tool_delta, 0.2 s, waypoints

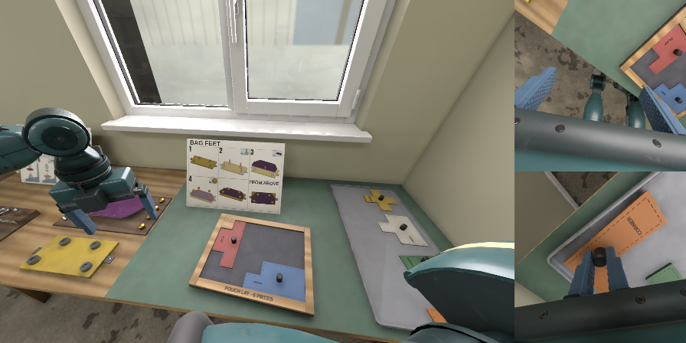R 544 557 134, 0 100 0, -85 0 52, 16. L -299 312 244, 0 100 0, 95 0 31, 110. Base. Head -18 36. Camera 586, 0 59 81, 100 0 0

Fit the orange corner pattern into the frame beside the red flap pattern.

R501503476500500502484 L500500500 B500500500
